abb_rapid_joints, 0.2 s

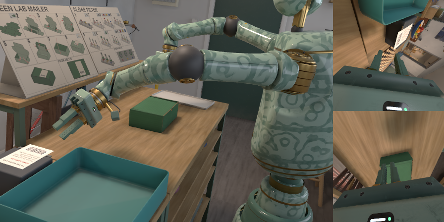R joints 116 29 -115 78 141 -82 -27, 580 -149 982, 0 20 -98, -100 -3 -1, 11. L joints 104 39 -123 70 74 -92 59, 659 484 940, 35 76 -55, 9 56 82, 34. Torso joints 289. Base. Camera 128 1212 1321, 28 -90 -32, -94 -33 11
T_ROB_R: MoveAbsJ [116.4,28.5,-115.2,78.0,140.7,-82.1,-26.5], vmax, fine, tool0;
T_ROB_R: g_MoveTo 11.5;
T_ROB_L: MoveAbsJ [104.4,38.8,-122.7,69.9,73.5,-92.0,59.0], vmax, fine, tool0;
T_ROB_L: g_MoveTo 33.8;
Set_torso [289.1];
Set_base [0.0,0.0,0.0];

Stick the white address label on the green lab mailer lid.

T_ROB_R: MoveAbsJ [116.4,28.6,-115.2,78.1,140.7,-82.1,-26.5], vmax, fine, tool0;
T_ROB_L: MoveAbsJ [101.2,37.2,-122.5,62.4,70.5,-88.9,60.1], vmax, fine, tool0;
Set_base [-0.2,0.0,0.0];
